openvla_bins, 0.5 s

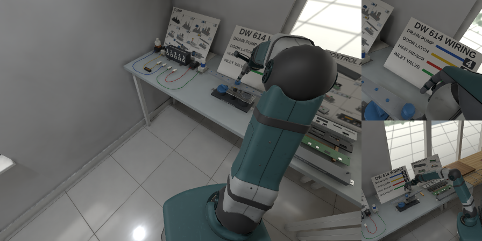R 316 -233 798, -21 44 88, 62 -64 46, 39, tips 15 10 124, 15 83 125, 6 44 74. Base. Camera 657, 0 -62 -78

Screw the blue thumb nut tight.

133 158 60 137 142 93 106 128 128 128 128 128 128 128 128 128 128 128 128
